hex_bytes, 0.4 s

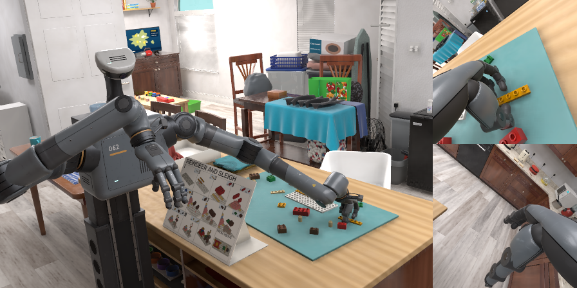R -160 454 1056, 0 100 0, 62 0 -78, 96, tips 17 -13 122, 29 106 123, 6 107 125, -18 107 121. L 454 848 1583, -1 100 0, -56 0 -83, 13, tips 17 -26 108, 26 -67 109, 6 -44 75, -13 -40 67. Base. Camera 862, -2 30 95, 100 8 0

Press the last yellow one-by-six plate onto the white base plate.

8008008008008008000008008008008008008008008008008008008007F980482C7FC7FF80FDC9800800800800800800800800800800800800800800800
